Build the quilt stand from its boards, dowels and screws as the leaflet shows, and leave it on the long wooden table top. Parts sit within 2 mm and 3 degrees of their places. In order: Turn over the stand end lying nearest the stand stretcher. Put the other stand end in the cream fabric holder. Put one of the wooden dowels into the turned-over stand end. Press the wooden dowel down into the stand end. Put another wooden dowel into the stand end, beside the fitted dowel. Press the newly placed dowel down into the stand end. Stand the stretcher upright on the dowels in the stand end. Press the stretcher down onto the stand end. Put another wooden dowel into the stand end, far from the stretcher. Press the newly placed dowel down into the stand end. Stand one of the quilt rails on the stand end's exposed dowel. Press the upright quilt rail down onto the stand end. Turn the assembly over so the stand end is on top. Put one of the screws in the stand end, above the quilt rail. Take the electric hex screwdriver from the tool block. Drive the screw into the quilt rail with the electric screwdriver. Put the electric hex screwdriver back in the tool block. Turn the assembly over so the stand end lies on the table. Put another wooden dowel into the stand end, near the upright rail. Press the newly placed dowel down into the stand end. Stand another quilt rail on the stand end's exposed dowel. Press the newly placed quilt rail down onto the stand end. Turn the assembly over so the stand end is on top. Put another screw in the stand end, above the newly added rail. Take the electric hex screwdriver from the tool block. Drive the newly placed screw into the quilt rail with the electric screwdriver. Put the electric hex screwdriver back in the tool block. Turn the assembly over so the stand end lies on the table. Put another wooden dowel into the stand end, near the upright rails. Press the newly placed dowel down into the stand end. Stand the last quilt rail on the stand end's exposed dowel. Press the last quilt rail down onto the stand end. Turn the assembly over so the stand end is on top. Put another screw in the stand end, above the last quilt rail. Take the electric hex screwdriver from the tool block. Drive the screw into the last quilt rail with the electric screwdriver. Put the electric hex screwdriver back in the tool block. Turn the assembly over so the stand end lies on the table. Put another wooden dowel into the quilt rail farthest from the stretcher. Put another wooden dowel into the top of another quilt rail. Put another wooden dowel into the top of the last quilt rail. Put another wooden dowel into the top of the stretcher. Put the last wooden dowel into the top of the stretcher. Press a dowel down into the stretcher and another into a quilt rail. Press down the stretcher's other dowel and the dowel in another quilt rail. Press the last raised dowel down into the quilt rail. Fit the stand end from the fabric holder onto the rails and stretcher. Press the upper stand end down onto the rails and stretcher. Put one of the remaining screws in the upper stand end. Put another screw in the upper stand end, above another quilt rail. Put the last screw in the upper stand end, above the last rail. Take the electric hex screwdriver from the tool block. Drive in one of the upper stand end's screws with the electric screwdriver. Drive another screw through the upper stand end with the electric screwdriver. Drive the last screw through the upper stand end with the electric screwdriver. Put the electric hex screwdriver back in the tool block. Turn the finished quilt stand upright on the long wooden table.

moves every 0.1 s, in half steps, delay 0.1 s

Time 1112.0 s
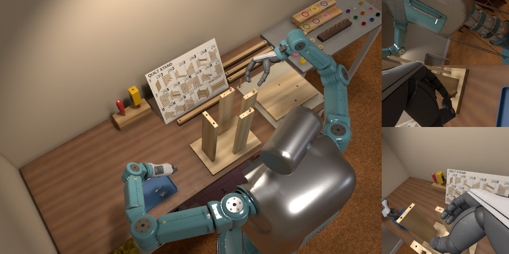C559 R561781472465561429426529561038t515520624i521574625m504573625e651793484 L477849410515585551402519496000t518462606i519446608m507455563e463790324

R482532504495502510500e510522495 L556420551537528495500
R492516503 L556420553539528495500
L556418553539530495500
R500502500 L556420553539530495500
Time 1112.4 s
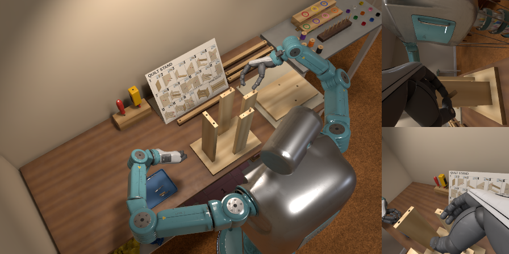C559 R559785472462558428426527561038t515520624i521574625m504573625e653796483 L489831422530568567405520522000t518462606i519446608m507455563e462788330

L554420555538530497500
L553422557538528497500
L555420557536528497500
L558420555537530495500
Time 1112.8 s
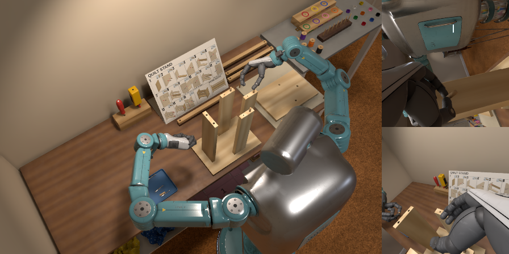C559 R558785472462558428426527561038t515520624i521574625m504573625e653796483 L501814433546548575412512546000t518462606i519446608m507455563e461787341

L556420555539530495500
L555422557538528497500
L552426555536526497500
L541456542526520496500
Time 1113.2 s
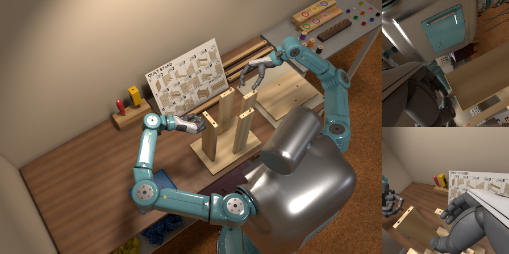C559 R558785472462558428426527561038t515520624i521574625m504573625e653796483 L513796445563527573424499565000t518462606i519446608m507455563e463786357

L526488526516514497500
R500500498 L511512513508506499500
L504520504504502500500
L500516500
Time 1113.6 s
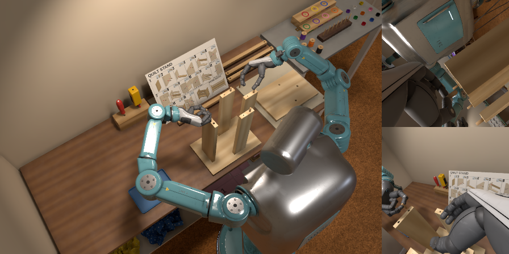C559 R559785472462558428426527561038t515520624i521574625m504573625e653796483 L517796449568520571429494570000t518462606i519446608m507455563e465788363

hold
hold
hold
L502502500499500494500
L502502502497500490500
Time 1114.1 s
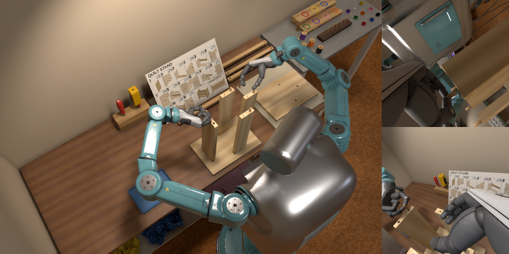C559 R559785472462558428426527561038t515520624i521574625m504573625e653796483 L517797448568520571429494570000t518462606i519446608m507455563e465789363

L502502502497500492500
Li503512492m500499499
L500506500
L500510500
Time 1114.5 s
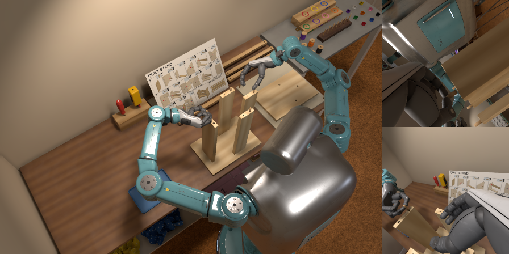C559 R559785472462558428426527561038t515520624i521574625m504573625e653796483 L517797449569518570429499570000t518462606i519446608m507455563e465790363

L500510500
L500506500
hold
L500504500
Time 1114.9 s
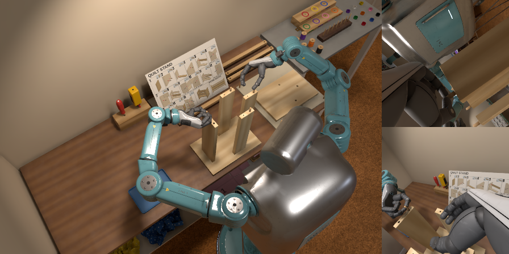C559 R559785472462558428426527561038t515520624i521574625m504573625e653796483 L517799449569518570429499570000t518462606i519446608m507455563e465791363

hold
hold
L500508500
L500512500
L500512500
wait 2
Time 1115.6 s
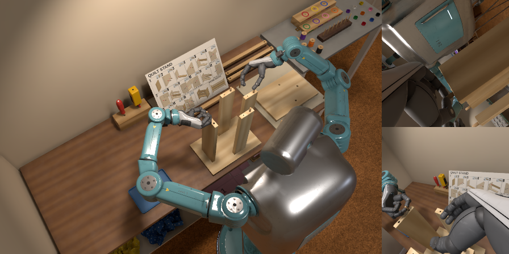C559 R559785472462558428426527561038t515520624i521574625m504573625e653796483 L517799449569517571429499570000t517462606i519446608m507455563e465791363

L500500500500500500500
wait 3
Lt502492496i502510493
L500504500t501497498i501504497
L500508500t500501500i499500500
L500510500i499499500
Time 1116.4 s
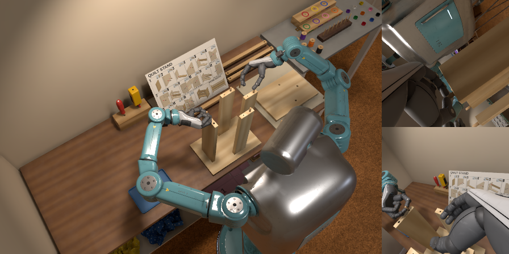C559 R559785472462558428426527561038t515520624i521574625m504573625e653796483 L517800449569517571429499570000t517463606i519446608m507455563e465792363

Lt500502500i499498500
Lt500502500i500497500
Lt500505501i499495500m500500501
Lt500505501i499494500m500501505
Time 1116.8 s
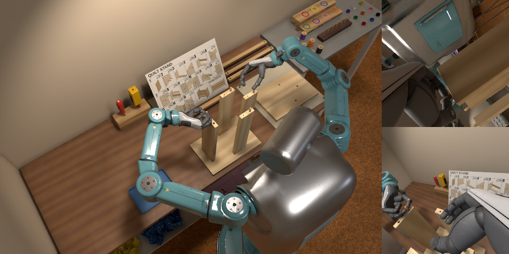C559 R559785472462558428426527561038t515520624i521574625m504573625e653796483 L517801449569517571429499570003t517466606i518442608m507455563e465792363

Lt500503500m500501506
Lm500500506
Lm499500506
Lm499501505
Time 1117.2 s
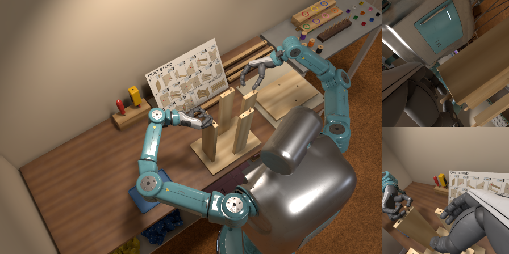C559 R559785472462558428426527561038t515520624i521574625m504573625e653796483 L517801449569517571429499570007t517469606i518438608m506456571e465792363

Lm500501504
hold
Lm500500501
L496496496
L489492489
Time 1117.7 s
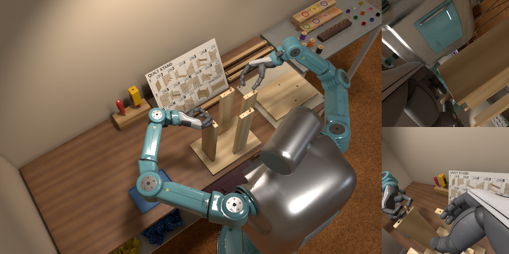C559 R559785472462558428426527561038t515520624i521574625m504573625e653796483 L517800448569517571429499570007t517469606i518437608m506457574e465792363

L481484482
L478482478
L483486483
hold
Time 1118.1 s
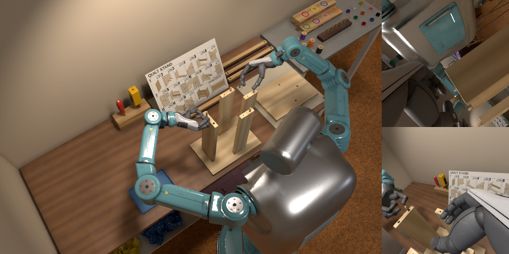C559 R559785472462558428426527561038t515520624i521574625m504573625e653796483 L513797444569517571429499570007t517469606i518437608m506457574e464790359

hold
L500500500
hold
L496506496496498500500t500504500i499496499
L487520487490492503500t500510502i499490500
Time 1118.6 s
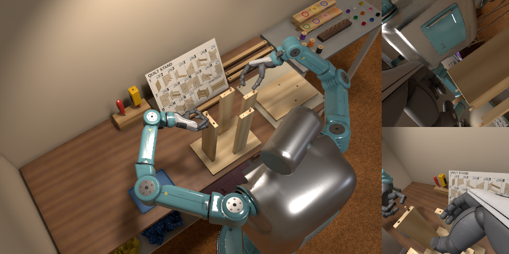C559 R559785472462558428426527561038t515520624i521574625m504573625e653796483 L513797444568518571428499570008t517469606i518437608m506457574e463790359

L476536476481486506500t498513502i498485500
L463552463473480510500t497515507i498483508
L456566454467474513500t498516513i499483516
L450574448461472515500t500515515i500488515
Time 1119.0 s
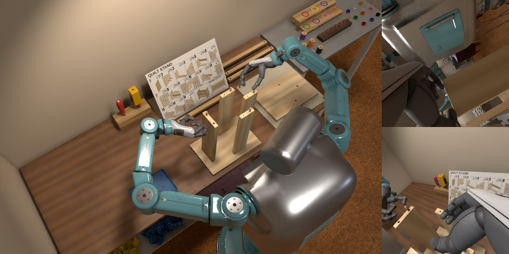C559 R559785472462558428426527561038t515520624i521574625m504573625e653796483 L506808437556535575419506558036t515487614i515416617m506457574e462790347

L448578445459470515500t502510510i500495508
L446580445458470517500t502504504i500499502
L446580447458470517500t501501501
L446580447458470517500t499500500
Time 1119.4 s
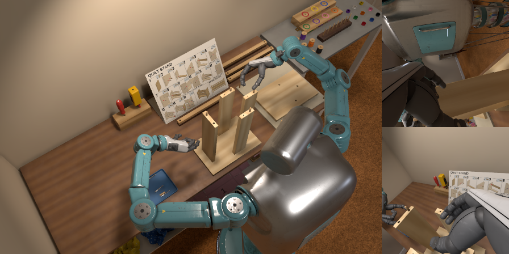C559 R559785472462558428426527561038t515520624i521574625m504573625e653796483 L494826426535562570408510537048t517496624i515410625m506457574e462789334

L446582449458470517500e503490464
L448582449458470517500t499500500
L446580451458468517500
L446580449459468515500
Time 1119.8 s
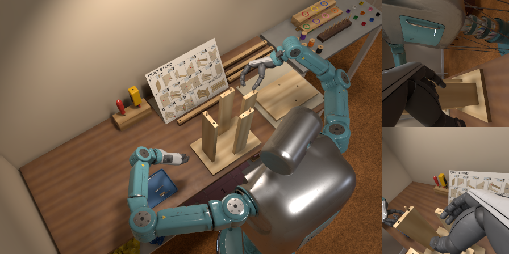C559 R559785472462558428426527561038t515520624i521574625m504573625e653796483 L482844415512584553401507512048t515497624i515410625m506457574e462788328

L446582449459470515500
L448584451458470517500
L446584453458470517500
L446584453458468517500
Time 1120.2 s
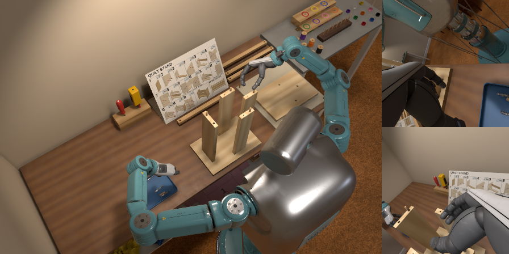C559 R559785472462558428426527561038t515520624i521574625m504573625e653796483 L470862403493596526401496489048t515497624i515410625m506457574e462790327

L450580456461470515500
L455570460465476513500
L464554471473482512500
L476538480481486508500e498502522
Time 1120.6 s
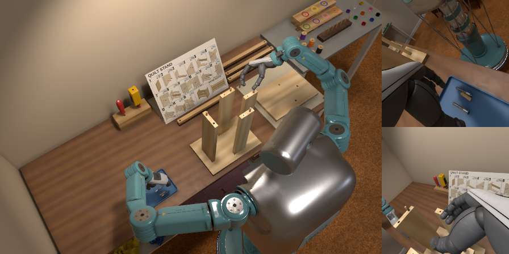C559 R559785472462558428426527561038t515520624i521574625m504573625e653796483 L459878393481598498405481473048t515497624i515410625m506457574e462793332

L485522487490492505500
hold
hold
L500500502500500500500
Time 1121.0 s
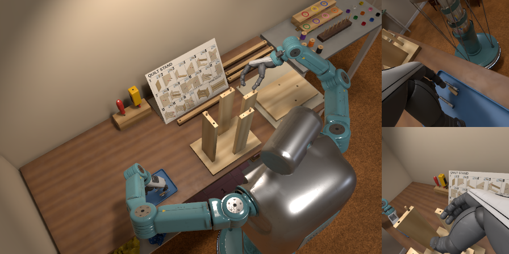C559 R559785472462558428426527561038t515520624i521574625m504573625e653796483 L458880392480598494406479472048t515497624i515410625m506457574e462792334

hold
hold
L502508500
L502516502
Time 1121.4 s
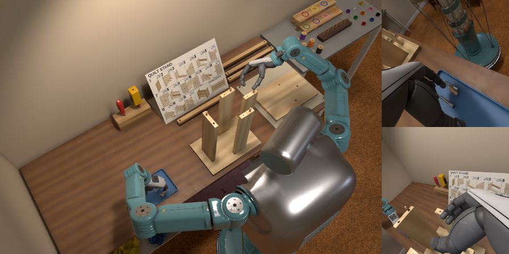C559 R559785472462558428426527561038t515520624i521574625m504573625e653796483 L458881392480598494406479472048t515497624i515410625m506457574e462793334

L502518502
L502516502
L500514500
L500510500
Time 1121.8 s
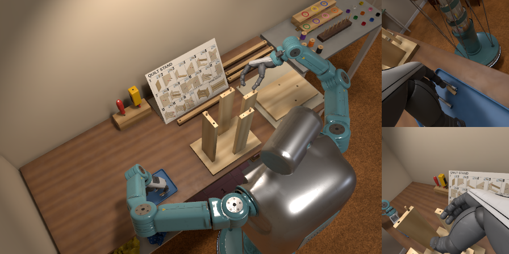C559 R559785472462558428426527561038t515520624i521574625m504573625e653796483 L458884393480598494406479472048t515497624i515410625m506457574e462794335

L496506500
L490504497
L482502494
L477500492
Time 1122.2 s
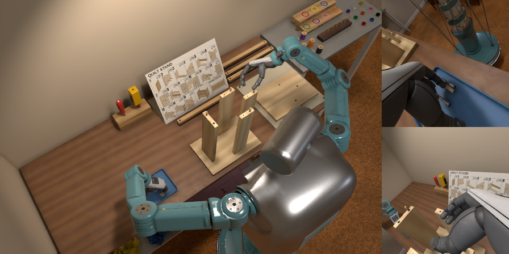C559 R559785472462558428426527561038t515520624i521574625m504573625e653796483 L456885392480598494406479472049t515497624i515410625m506457574e462795336

L475500492
L475500492
L475500492i500500501
L474500494
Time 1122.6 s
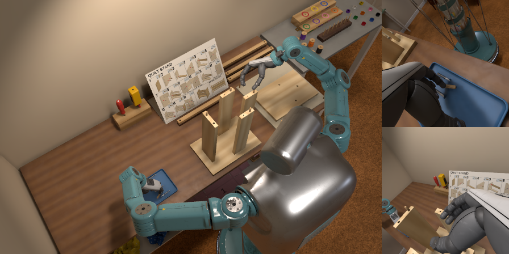C559 R559785472462558428426527561038t515520624i521574625m504573625e653796483 L451885390480598494406479472049t515497624i515409625m506457574e462795336

L475500492
L475500492i500501500
L475502492
L475502492
